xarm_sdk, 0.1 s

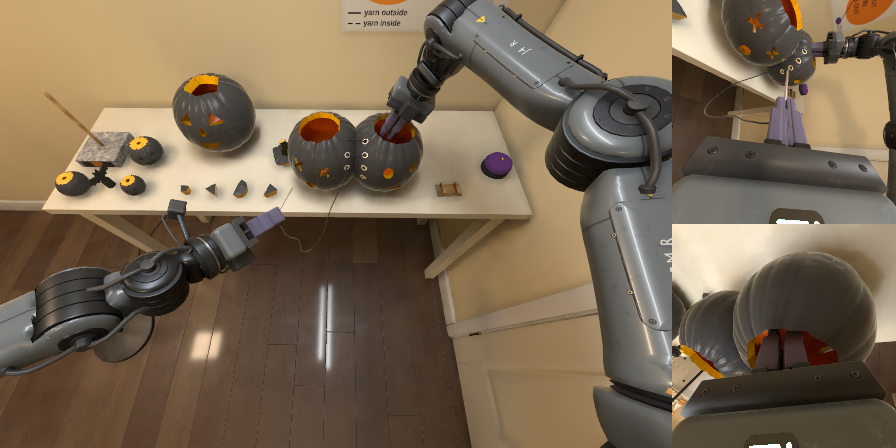R 692 -266 151, 11 35 -93, -44 -82 -36, 10. L 478 41 204, 53 -77 -36, -26 -55 80, 1. Base. Camera 222 -15 631, 45 -11 -89, -24 -97 0
right.set_servo_cartesian([691.6, -266.2, 150.9, -158.7, 3.8, -26.9])
right.set_gripper_position(89)
left.set_servo_cartesian([478.1, 40.7, 204.4, 114.1, -29.1, 22.2])
left.set_gripper_position(7)
base.move(0.0, 0.0, 0.0)

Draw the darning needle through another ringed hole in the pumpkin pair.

right.set_servo_cartesian([691.7, -266.5, 150.9, -158.7, 3.8, -26.9])
right.set_gripper_position(90)
left.set_servo_cartesian([481.5, -20.0, 187.1, 111.2, -21.9, 27.9])
left.set_gripper_position(0)
